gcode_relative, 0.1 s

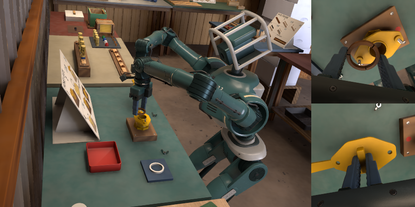R 435 -162 141, 0 -1 -100, -9 100 -1, 11. L 461 54 131, -1 1 -100, -64 -77 0, 56. Base. Camera 688 1219 787, -22 -86 -46, -98 18 12

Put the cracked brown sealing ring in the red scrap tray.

T1 G91 G1 X0.0 Y0.0 Z0.0 A0.0 B0.0 C0.0 S0.3
T2 G91 G1 X14.1 Y15.9 Z0.7 A0.0 B0.0 C0.0 S45.9
